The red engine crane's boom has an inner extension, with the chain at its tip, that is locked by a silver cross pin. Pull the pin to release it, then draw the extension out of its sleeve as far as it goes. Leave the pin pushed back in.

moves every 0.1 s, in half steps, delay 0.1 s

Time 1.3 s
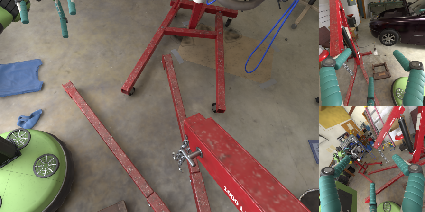C562 R365595209588507546545509411102e289655196 L447593349523530408414463466102e388629407

hold
L501500498
L504500491498500499500
L508500475495502496500e497496501
L516500457492504494500e497492501
L521500439488504493500e495484502
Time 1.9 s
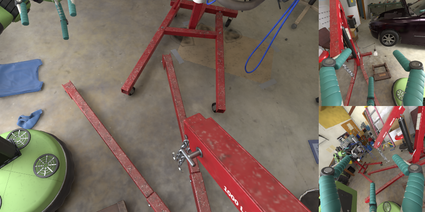C562 R365595209588507546545509411102e289655196 L448593346523528407413463468102e387628407

L527504425484502491500e492482503
L533510414480500492500e490480504
L539518410474496494500e492482503
L544528410474492496500e490480502
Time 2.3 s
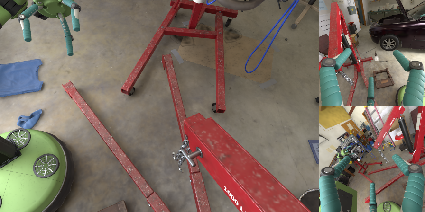C562 R365595209588507546546509411102e289655196 L452594333523518404411464472102e386625407

L548542416474484500500e488474502
L550554427477478503500e486472503
L552566442480472507500e486472503
L551576456485468511500e488474502
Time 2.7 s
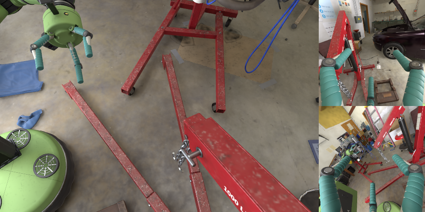C562 R365595209588507546546509411102e289655196 L460602320532505405414460469102e385621408

L546582472490466513500e488476502
L539582484495466513500e491484501
L531576493499470513500e491482501
L522564498500474511500e494486500
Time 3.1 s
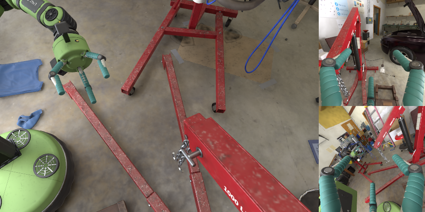C562 R365595209588507546546509411102e289655196 L467614316548504412424453456102e384619408

L514546502501482507500
hold
hold
hold
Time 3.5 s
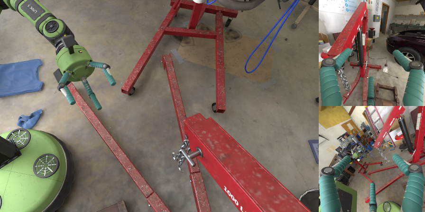C562 R365595209588507546546509411102e289655196 L469620316554506416429450451102e383618408

hold
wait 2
L507496499500498500500
L520490498496494500500
L539480495492488499500
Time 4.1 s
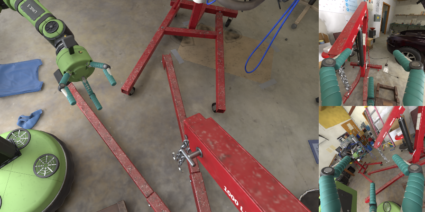C562 R364595209588507546546509411102e289655196 L470619316555505417429450450102e384617408

L560470492486482498500
L578458489482476497500
L595450490477470499500
L609444489474466500500
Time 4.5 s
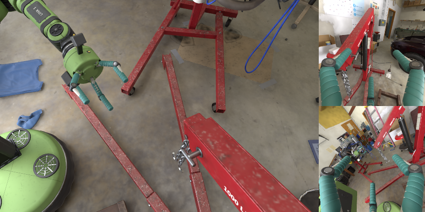C562 R365595209588507546545509411102e289655196 L480614315564498423435446447102e392618405

L619444489471460503500e593510458
L625448487466454508500e602514447
L627458486466450514500e607516436
L623470484466448520500e610518422
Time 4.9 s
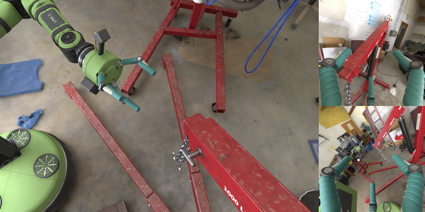C562 R365595209588507546545509411102e289655196 L500605313580488441449435443102e407619398

L616488481465446527500
L603508476467446534500
L587530469471446540500
L568552461475450546500
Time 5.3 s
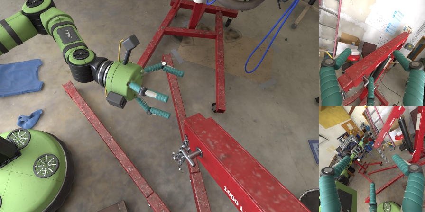C562 R365595209588507546545509411102e289655196 L517604310595494468477419446102e424622384

L547570455479452552500
L524582447483456556500
L502588442487462557500
L483590441494466556500
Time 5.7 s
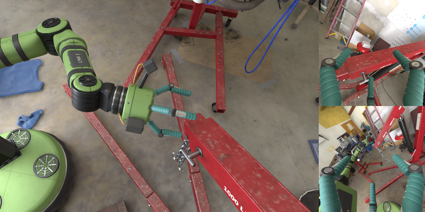C562 R365595209588507546545509411102e289655196 L523616302597520491514412454102e435625366

L470588442498472553500e534516397
L462580445501478550500e527514409
L457570452501482544500e519518417
L459558459504486536500e513514432
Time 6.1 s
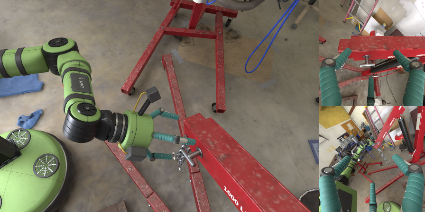C562 R365595209588507546545509411102e289655196 L518629293589546503543420459102e440627351

L465542470504490528500
L475528481503494519500
hold
L493508495
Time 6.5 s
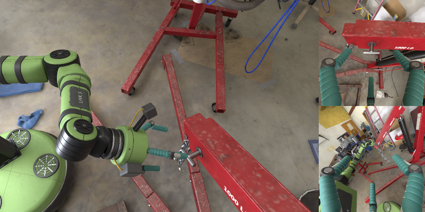C562 R365595209588507546546509411102e288655196 L513635289582557508555427460102e441629344

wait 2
L500500500
hold
L502500501500500500460
L514510502500500500460
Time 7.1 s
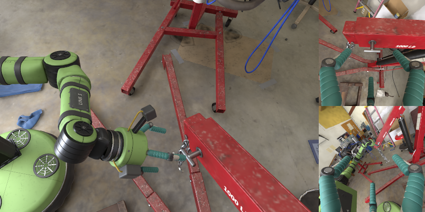C562 R365595209588507546546509411102e288655196 L513635289582557508555427460102e441629344

L531520504499500502460
L549534503499500502471
L561544504
L563546504
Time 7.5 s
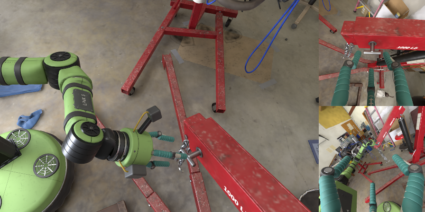C562 R365595209588507546546509411102e288655196 L518638289581558508556427460060e441630342

L560542506
L548534505
L537526505
L524516504
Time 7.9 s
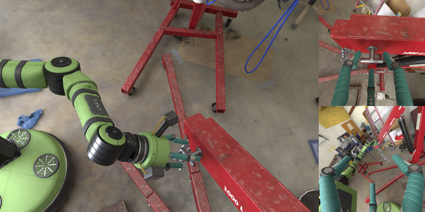C562 R365595209588507546545509411102e288655196 L527645290581558508556428460060e441631340

hold
hold
hold
hold
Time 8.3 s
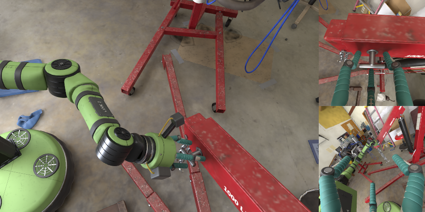C562 R365595209588507546545509411102e288655196 L530646290581558508556427460060e441631339

L500500500500500500460
L500500500502500501460
L500500500502500501460
L500500500500500500463
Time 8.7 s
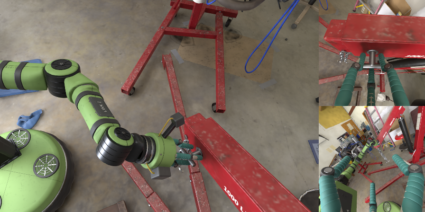C562 R365595209588507546546509411102e288655196 L529647290581558508556428459021e442631339

hold
hold
L497498501
L488498497
L476496490
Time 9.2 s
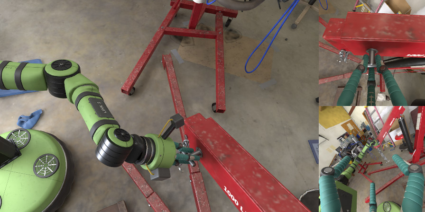C562 R365595209588507546546509411102e288655196 L529647290581558508556428460020e441632339

L459496483
L442496474
L429496468
L427496468
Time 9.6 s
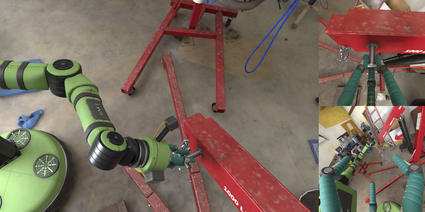C562 R365595209588507546546509411102e288655196 L524647287581558508556427460020e441632340

L431496469
L436496471
L442496474
L449496477
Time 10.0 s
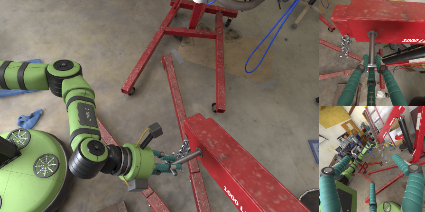C562 R365595209588507546546509411102e288655196 L515647283581557508555427460020e441633340

L457496482
L465496485
hold
hold
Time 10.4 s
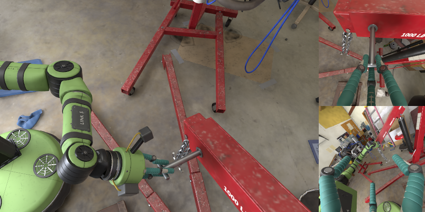C562 R365595209588507546546509411102e288655196 L512647281581557508555427460020e441634339

hold
hold
L493498497501500503540
L498498499501500503540
L502500501500500500540
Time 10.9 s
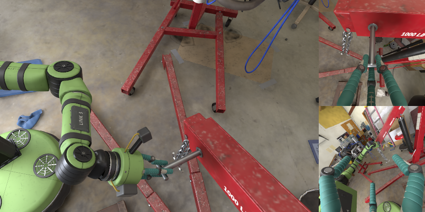C562 R365595209588507546546509411102e288655196 L511647281581558508556428460031e441634339

L505500504500500500540
L492494503500500500539
L472482504
L450470512504502495500
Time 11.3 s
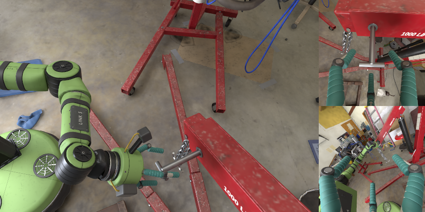C562 R365595209588507546545509411102e288655196 L510646281581558508556428459102e441633340

L438472524507504488500
L447488543513508479500
L462508560519510471500
L475522570523512466500
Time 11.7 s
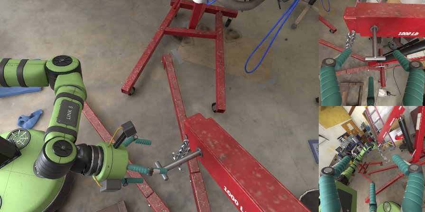C562 R364595209588507546546509411102e288655196 L502642285585551508549425455102e440633348

L480530574524514462500
L481530572524514462500
L484530571524514462500
L488530566524514462500
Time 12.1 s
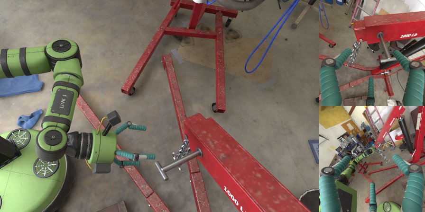C562 R365595209588507546546509411102e288655196 L499647297595532507530424442102e436633364

L497530559524514462500
L510528550524516462500
L523524538524516462500
L539522527525516461500
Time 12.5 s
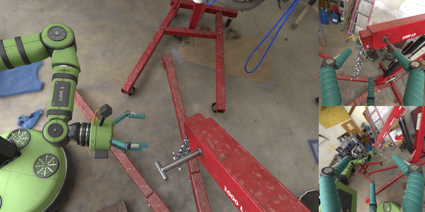C562 R365595209588507546546509411102e288655196 L499651306599511502509428431102e431631373

L550520516525514461500
L559520509527514461500
L563518504526514463500
L570516503523514464500
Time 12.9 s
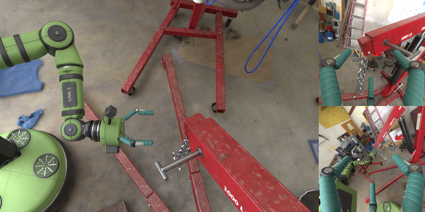C562 R365595209588507546546509411102e288655196 L507654309599489495489439422102e431633373

L575510501521514470500
L582500495515510478500
L584490491510506487500
L578482489
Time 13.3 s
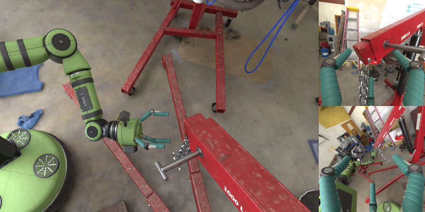C562 R365595209588507546545509411102e288655196 L519656309596475486475450417102e432638369

L567480491e516508466
L553482492
L542486493
hold
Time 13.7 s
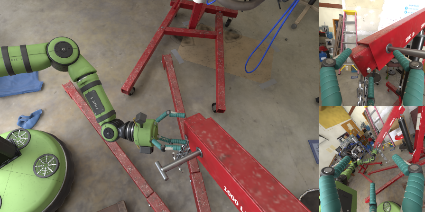C562 R365595209588507546545509411102e289655196 L529653307595473485473452416102e435639364

L513496499
hold
L502498501
hold
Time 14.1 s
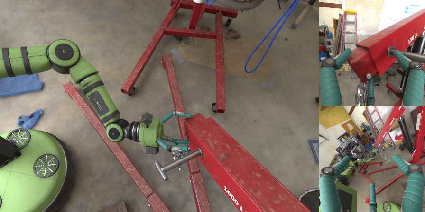C562 R365595209588507546546509411102e289655196 L532652307595473485473452417102e435639363

hold
L500500500500500500460
L500500500500500500460
L500500500500500500460
L500496500498500499460
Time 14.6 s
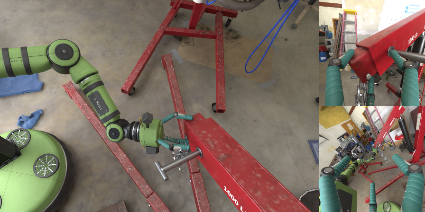C562 R365595209588507546546509411102e289655196 L532653307595474485473452417088e435639363

L500496500500500500460
L500496500500500500460
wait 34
L500496500
hold
hold
hold
hold
hold
hold
hold
hold
hold
L498498504
L495502511
L489508521
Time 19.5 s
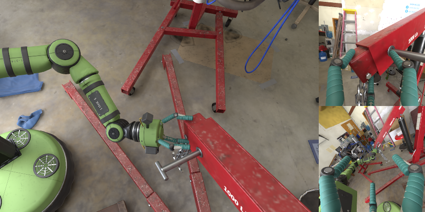C562 R365595209588507546546509411102e289655196 L532653307595474485474452416088e435639364

L484516534
L474524552
L466534571497494501500
L461542583497492503500
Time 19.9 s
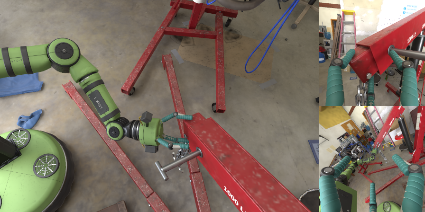C562 R365596208588507546546510411102e289655196 L530654309595473483471453417088e433638367

L457546593496488505500
L455548598496486505500
L453550602495484507500
L453552604495482507500
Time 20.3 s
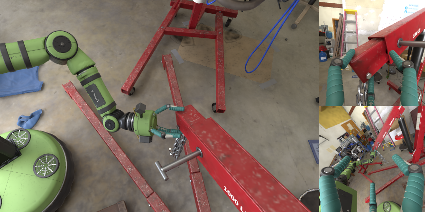C562 R365596208588507546546510412102e289655196 L525660320595473485473452417088e431635373

L452552606495482507500
L452552606495480507500
L452552606495480507500
L452552606495480507500
